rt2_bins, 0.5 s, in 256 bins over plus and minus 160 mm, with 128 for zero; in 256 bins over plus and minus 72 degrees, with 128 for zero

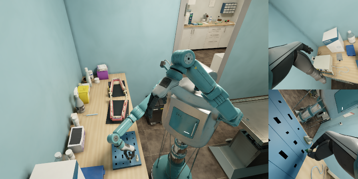R 487 -183 74, 20 27 -94, -80 60 0, 1, tips 15 34 124, 16 57 125, 7 44 65. L 485 -5 693, 8 0 -100, -100 0 -8, 96, tips 15 12 123, 21 -106 124, 4 -106 125. Base. Camera 873 234 1108, -59 -56 -58, -69 73 -1

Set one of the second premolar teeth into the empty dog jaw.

0 107 84 185 128 128 86 254 129 129 128 128 126 128 128 128 129 128 128 128 128 128 128 0 128 128 128 128 128 128 128 128 128 128 128 128
